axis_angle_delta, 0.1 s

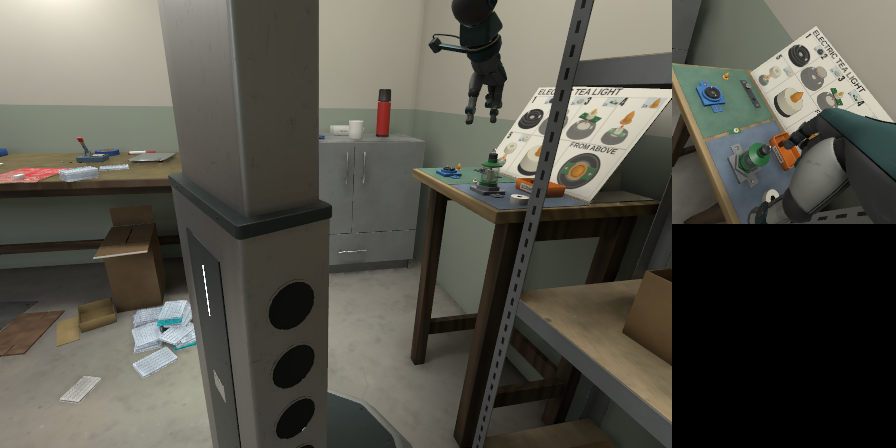R 486 3 989, 0 0 -100, 100 -3 0, 55, tips 15 -1 124, 15 94 125, 6 44 74. Base. Camera -270 -431 1034, 58 73 -36, 79 -61 2

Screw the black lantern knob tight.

done
